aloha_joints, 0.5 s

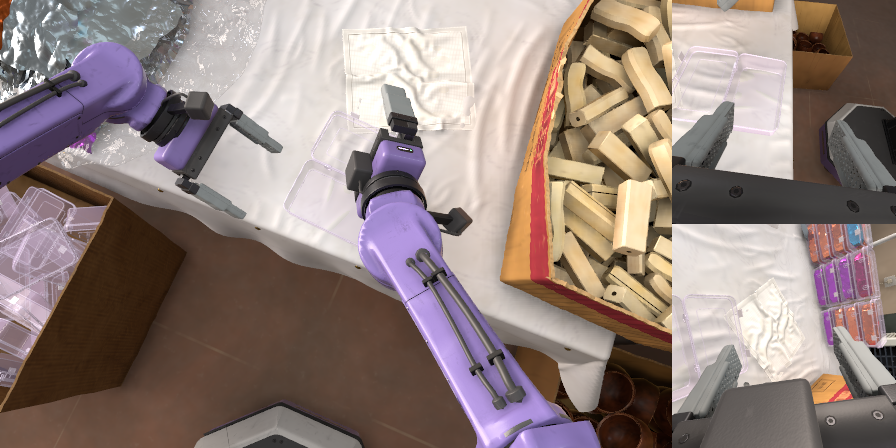R joints 123 -10 33 76 50 18 -149, 684 87 204, 74 37 -56, 61 -4 79, 94. L joints 108 41 36 68 25 -79 90, 581 224 136, -5 -80 -60, -100 6 0, 94. Torso joints 677. Camera 412 33 859, 21 8 -97, 39 -92 0
[1.886, 0.708, 0.623, 1.182, 0.434, -1.371, 1.569, 1.00, 2.144, -0.180, 0.574, 1.329, 0.880, 0.313, -2.595, 1.00, 0.677]

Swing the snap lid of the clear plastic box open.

done
